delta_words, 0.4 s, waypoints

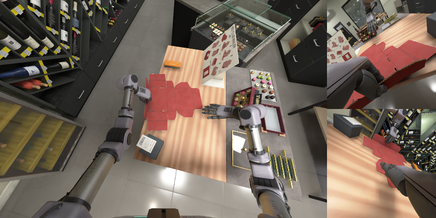R 353 686 234, 5 100 -3, -86 6 50, 30, tips 57 103 75, 30 143 97, 5 154 102, -20 144 98, -44 122 85. L -124 716 375, 0 100 -3, -100 0 -1, 0, tips 15 -38 124, 21 -50 126, 5 -51 125, -11 -50 122, -28 -48 109. Base. Head 0 66. Camera 1652, 0 91 41, 100 0 0

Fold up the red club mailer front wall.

R right 8 down 75 near 12 tipaway 2 cw 3 tipleft 2 close 1t500501500i500500500m500500500r500501499l500499500 L left 2 up 37 away 4 tipnear 5t504475489i499516493m500503498r500504498l500500500 B500500500 E500500
